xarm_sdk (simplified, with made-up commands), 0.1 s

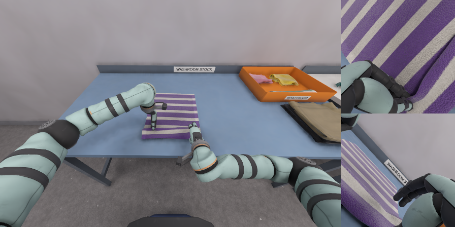R 488 -95 844, 53 -1 -85, 85 -2 53, 46, tips 12 10 104, 18 69 105, 3 69 105. L 537 87 830, -55 1 -84, -84 2 55, 0, tips 14 -30 105, 18 -43 106, 3 -41 105. Base. Head 0 34. Camera 191 0 1295, 69 0 -72, 0 -100 0
right.set_servo_cartesian([487.9, -95.3, 843.6, 148.1, 0.0, 88.9])
right.set_gripper_position(487)
right.move_thumb(12.5, 10.0, 104.3)
right.move_index(17.9, 68.7, 105.2)
right.move_middle(3.5, 68.8, 105.3)
left.set_servo_cartesian([536.8, 86.6, 829.9, 146.8, 0.0, -91.5])
left.set_gripper_position(0)
left.move_thumb(14.2, -30.3, 105.1)
left.move_index(18.2, -43.1, 105.8)
left.move_middle(3.3, -40.7, 105.1)
base.move(0.0, 0.0, 0.0)
head.move(0.0, 34.3)

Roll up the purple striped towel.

right.set_servo_cartesian([489.6, -95.5, 844.8, 149.7, 0.0, 88.9])
right.set_gripper_position(491)
right.move_thumb(12.7, 9.7, 104.5)
right.move_index(17.7, 69.2, 105.3)
right.move_middle(3.9, 68.5, 104.8)
left.set_servo_cartesian([537.0, 86.8, 829.8, 146.8, 0.0, -91.5])
left.move_thumb(19.0, -70.1, 80.4)
left.move_index(13.9, -15.1, 88.8)
left.move_middle(4.8, -28.1, 97.0)
base.move(0.3, 0.0, 0.0)
head.move(0.0, 34.2)
